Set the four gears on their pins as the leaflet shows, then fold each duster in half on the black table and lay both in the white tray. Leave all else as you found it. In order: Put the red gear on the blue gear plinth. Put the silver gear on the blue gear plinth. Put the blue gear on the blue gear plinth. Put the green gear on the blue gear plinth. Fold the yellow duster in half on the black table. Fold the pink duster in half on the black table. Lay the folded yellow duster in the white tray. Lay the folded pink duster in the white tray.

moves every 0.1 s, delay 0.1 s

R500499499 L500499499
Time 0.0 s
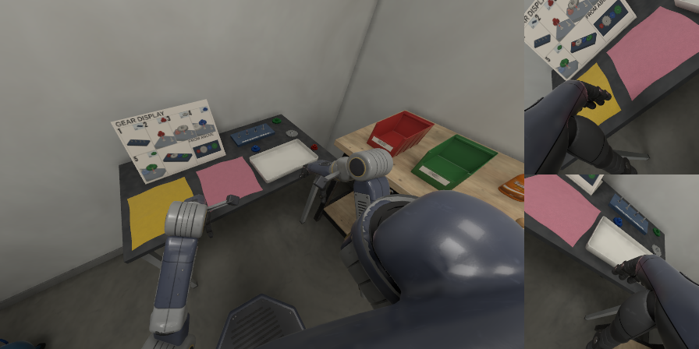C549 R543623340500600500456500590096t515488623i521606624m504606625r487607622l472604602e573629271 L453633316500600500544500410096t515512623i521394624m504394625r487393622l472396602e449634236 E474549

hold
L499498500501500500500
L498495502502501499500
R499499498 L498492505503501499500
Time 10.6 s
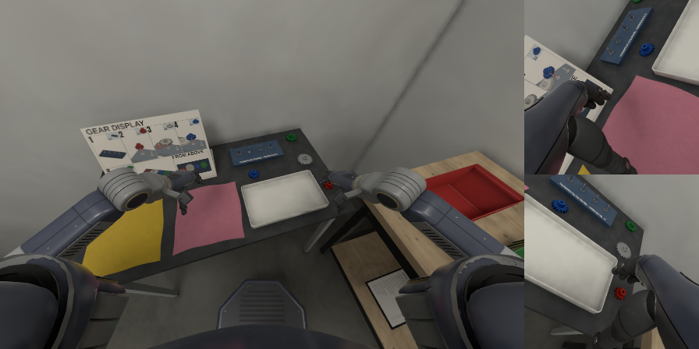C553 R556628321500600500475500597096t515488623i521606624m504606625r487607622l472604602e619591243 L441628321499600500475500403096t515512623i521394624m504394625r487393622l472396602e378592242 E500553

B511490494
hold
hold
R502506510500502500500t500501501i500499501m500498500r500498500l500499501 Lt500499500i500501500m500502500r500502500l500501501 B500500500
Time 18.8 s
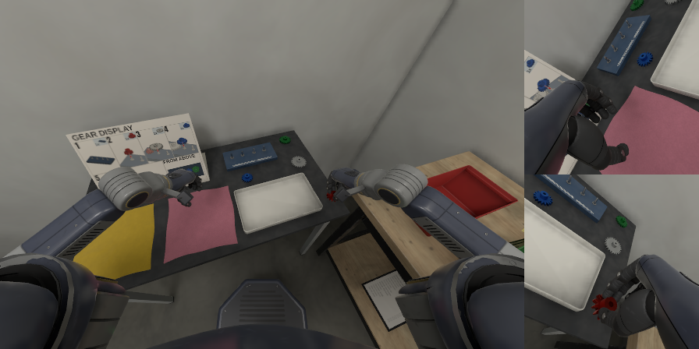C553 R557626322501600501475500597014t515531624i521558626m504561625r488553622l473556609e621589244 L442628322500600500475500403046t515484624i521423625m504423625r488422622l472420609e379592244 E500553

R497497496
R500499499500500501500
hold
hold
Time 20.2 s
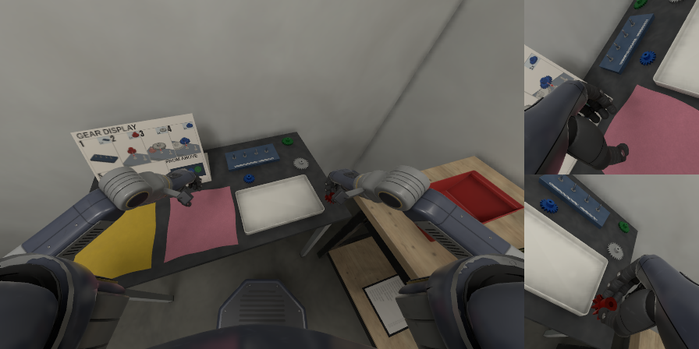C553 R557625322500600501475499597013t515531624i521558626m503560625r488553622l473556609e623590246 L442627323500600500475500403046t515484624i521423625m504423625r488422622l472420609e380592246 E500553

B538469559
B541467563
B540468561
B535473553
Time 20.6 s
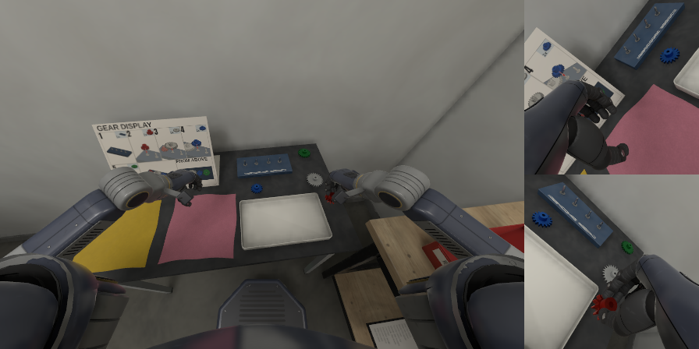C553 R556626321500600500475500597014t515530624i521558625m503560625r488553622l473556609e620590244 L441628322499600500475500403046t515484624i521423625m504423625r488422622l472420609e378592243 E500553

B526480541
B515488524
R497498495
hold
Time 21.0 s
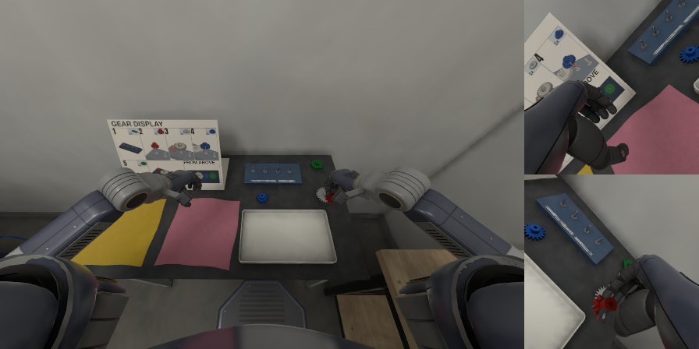C553 R556626320500600500475500597014t515530624i521558625m503560625r488553622l473556609e620589242 L441628321500600500475500403046t515484624i521423625m504423625r488422622l472420609e378591241 E500553

hold
hold
R501501503
hold
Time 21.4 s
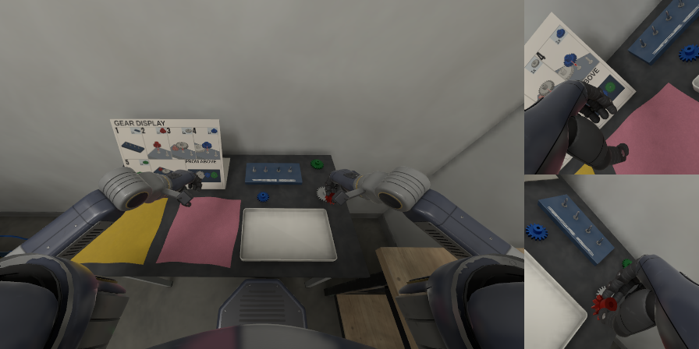C553 R556626321500600500475500597014t515530624i521558625m503560625r488553622l473556609e621590245 L442628322500600500475500403046t515484624i521423625m504423625r488422622l472420609e379592244 E500553

hold
hold
hold
hold
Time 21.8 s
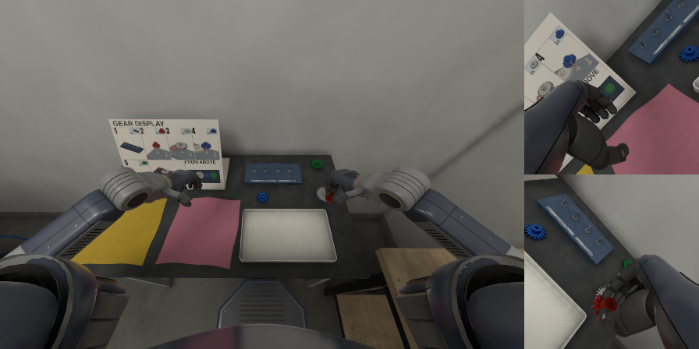C553 R556625321500600500475500597014t515530624i521558625m503560625r488553622l473556609e621590244 L442628322500600500475500403046t515484624i521423625m504423625r488422622l472420609e379592244 E500553

R492502506
R483505514
R474507521500501500500
R468509526
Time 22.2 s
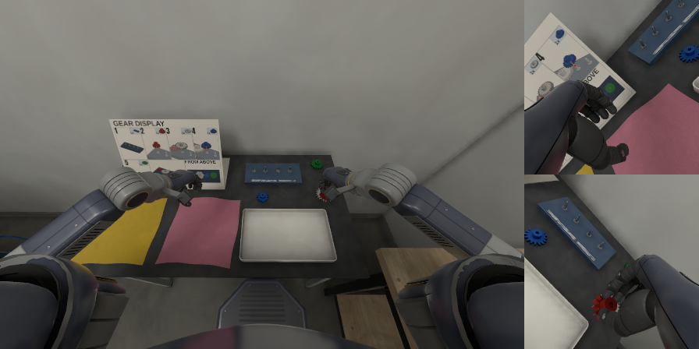C553 R549628327500600500475500597014t515530624i521558625m503560625r488553622l473556609e618592256 L442628322500600500475500403046t515484624i521423625m504423625r488422622l472420609e379592244 E500553

R463510529
R462511530e475506550
R461511530501501500500e472504547
R461511531e469503544
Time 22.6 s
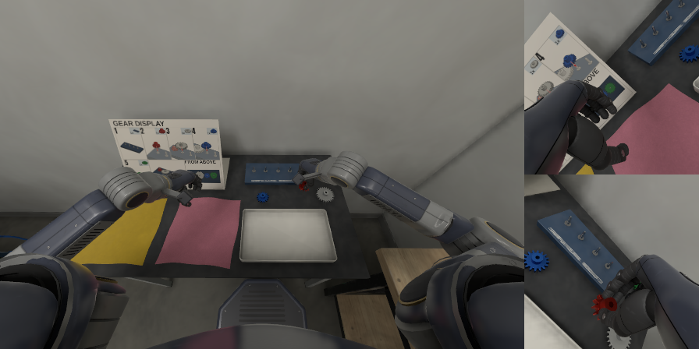C553 R533633340500600500476500597014t515530624i521558625m503560625r488553622l473556609e607595278 L442628322500600500475500403046t515484624i521423625m504423625r488422622l472420609e379592243 E500553

R461511531501501500500e467502540
R462510531e465501536
R462510531501501501500e464499532
R462510532e462498529
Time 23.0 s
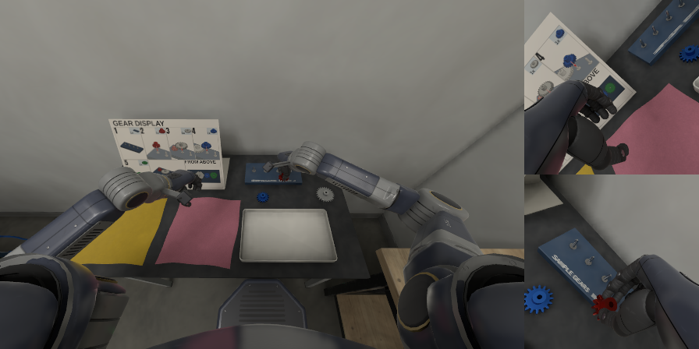C553 R516638354500600500477501597014t515530624i521558625m503560625r488553622l473556609e592595294 L442628322500600500475500403046t515484624i521423625m504423625r488422622l472420609e379592243 E500553

R462511532501501500500e460496527
R462511531e459494525
R464509530501501501500
R468508527t500515496i500492497m501494497
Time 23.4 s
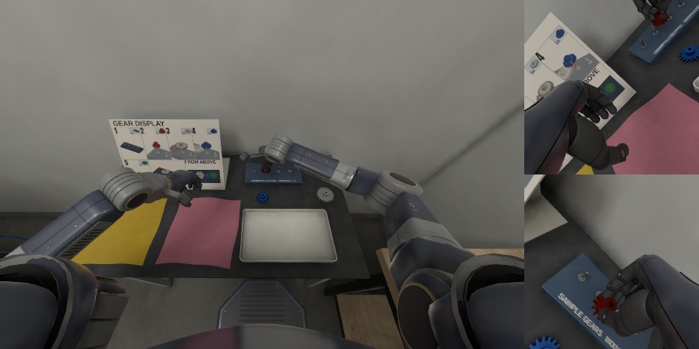C553 R499643368500600499479501598014t515530624i521558625m503560625r488553622l473556609e574593305 L442628321500600500475500403046t515484624i521423625m504423625r488422622l472420609e379592243 E500553

R474506522
R481505517
R490502510
hold
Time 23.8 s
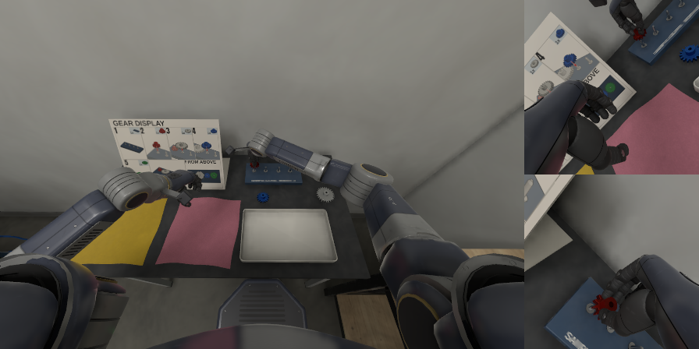C553 R489646376500600500479500598013t514531624i521557625m504560625r488553622l473556609e562592308 L442628321500600500475500403046t515484624i521423625m504423625r488422622l472420609e379592243 E500553

hold
hold
hold
hold
R502499499
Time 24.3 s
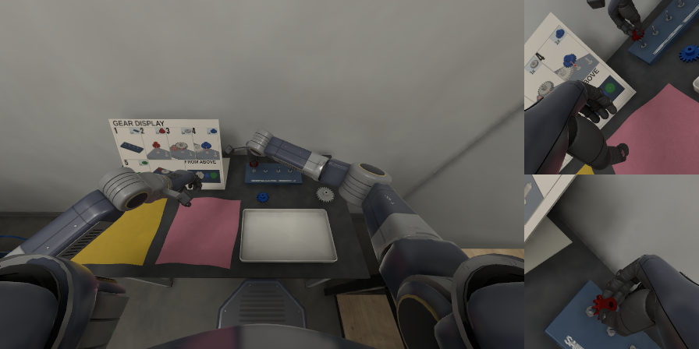C553 R489646376500600500479500598013t514531624i521557625m504560625r488553622l473556609e562592308 L442628321500600500475500403046t515484624i521423625m504423625r488422622l472420609e379592243 E500553

R503499500t502515495
hold
hold
hold
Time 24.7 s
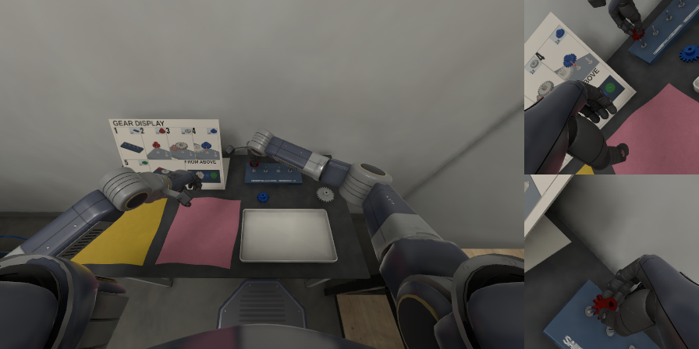C553 R490646376500600500479500598013t515531624i521558625m504560625r488553622l473556609e563592308 L442628321500600500475500403046t515484624i521423625m504423625r488422622l472420609e379592243 E500553

R500503498499501500500
R499507497
R499508497
R500507498
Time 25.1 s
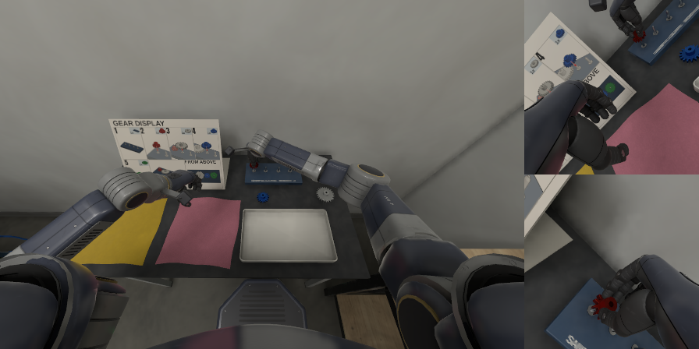C553 R489649376500600499480501598013t515531624i521558625m504560625r488553622l473556609e562593308 L442628321500600500475500403046t515484624i521423625m504423625r488422622l472420609e379592243 E500553

R501508499
R501509499
R501508499e499501499
R501507498e499500500
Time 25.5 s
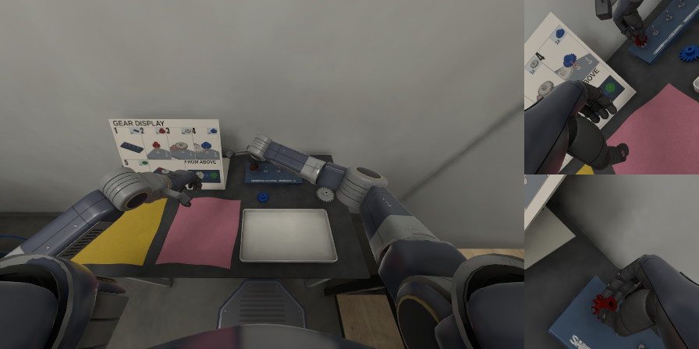C553 R489653376500600499480501598013t515531624i521558625m504560625r488553622l473556609e561594307 L442628321500600500475500403046t515484624i521423625m504423625r488422622l472420609e379592243 E500553

R501507499
R501507499
R501506499
R501505498
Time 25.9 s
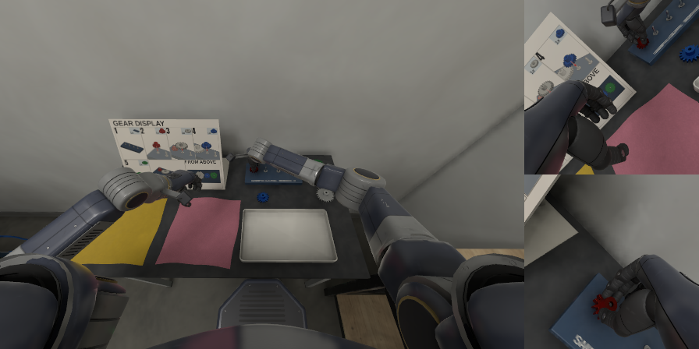C553 R489656376500600499480501598013t515531624i521558625m504560625r488553622l473556609e561595307 L442628321500600500475500403046t515484624i521423625m504423625r488422622l472420609e379592243 E500553

hold
R501500499
hold
hold
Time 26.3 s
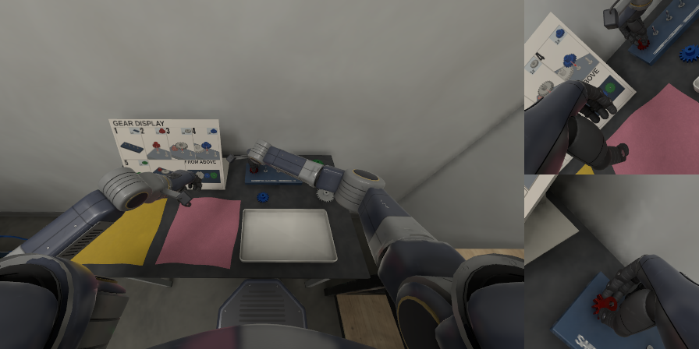C553 R489657376500600499480501598013t515531624i521558625m504560625r488553622l473556609e560596307 L442628321500600500475500403046t515484624i521423625m504423625r488422622l472420609e379592243 E500553

R501498499t501507499i499496499m500496499
R501497499t500499500i500499500m500499500
R501497499t500499500i500501500m500502500r500502500l500502500
R501497499t500498500i500502500m500503500r500503500l500503500
R501495499t500497500i500504500m500504500r500505500l500505500
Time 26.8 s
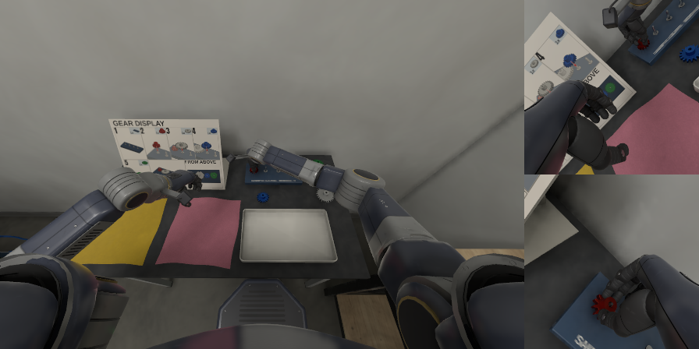C553 R489656376500600499480501598017t515529624i521559626m504562625r488554622l473557609e561595307 L442628321500600500475500403046t515484624i521423625m504423625r488422622l472420609e379592243 E500553

R501491499t500493500i500511500m500507500r500512500l499511500
R503480498t500487500i500517500m500513500r500517500l500521500
R509471496t500490500
R524475491m500507500r500512500e528494497
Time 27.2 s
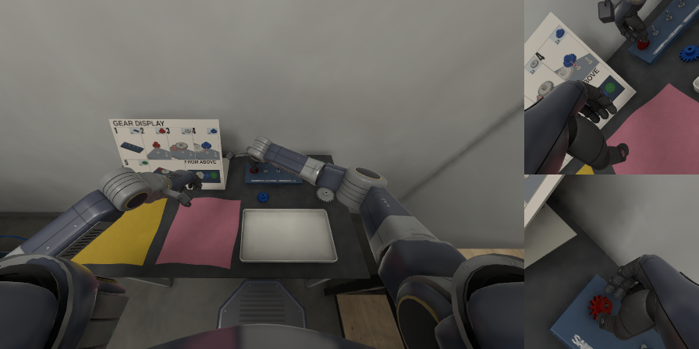C553 R490650376500600499480501598039t515519624i521573626m504573625r488569622l472574610e564593307 L442628321500600500475500403046t515484624i521423625m504423625r488422622l472420609e379592243 E500553

R541485486e541499490
R550494483e545506482
R552500481e545509476
R551502481e542508473
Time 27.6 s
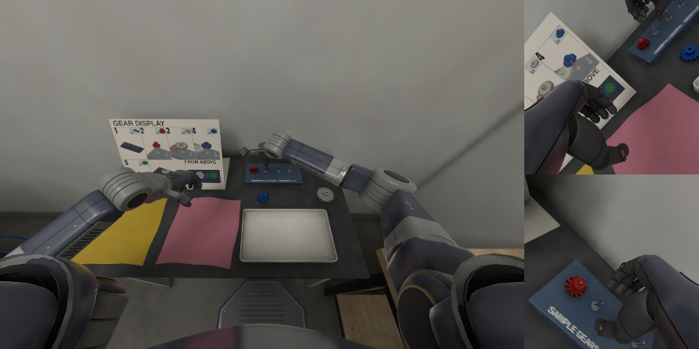C553 R508644370500600500480500598047t515516624i521578626m504577625r488578622l472579609e583595300 L442628321500600500475500403046t515484624i521423625m504423625r488422622l472420609e379592243 E500553

R551502482e540507469
R551502482e537505467
R551503482e535504465
R551502482e533502463
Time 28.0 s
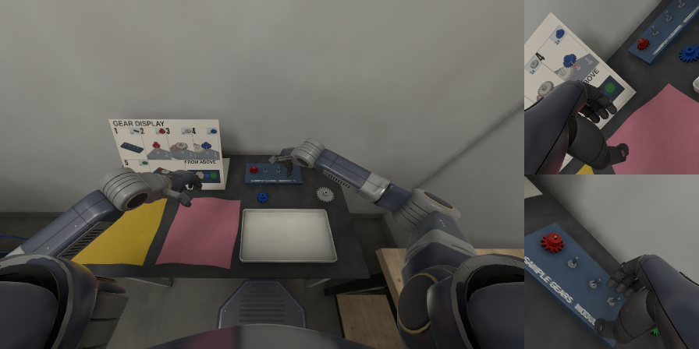C553 R530645362500600500480500598047t515516624i521578626m504577625r488578622l472580609e600598285 L442628321500600500475500403046t515484624i521423625m504423625r488422622l472420609e379592243 E500553

R551501482e529500462
R551502482e526498461
R550502482e523496462
R548503483e519496463
